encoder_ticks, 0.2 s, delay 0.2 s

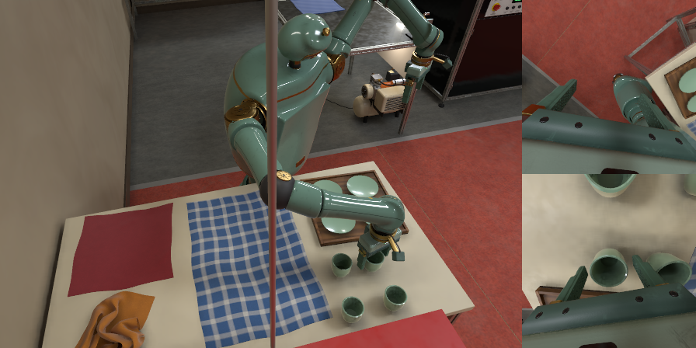R joints 110 37 -112 83 -107 86 -139, 583 -236 843, 0 1 -100, -38 -93 -1, 81. L joints 13 135 0 122 153 -80 46, 390 373 1031, 1 0 -100, 0 -100 0, 110. Torso joints 232. Base. Camera 734 -900 1774, -47 55 -69, 77 64 -2
3298,2473,773,2997,834,3032,463,81,2192,3583,2047,3434,3788,1138,2576,110,232,0,0,2048

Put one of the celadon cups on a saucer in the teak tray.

3296,2475,773,3002,830,3027,469,81,2192,3583,2047,3434,3788,1138,2576,110,232,0,0,2048
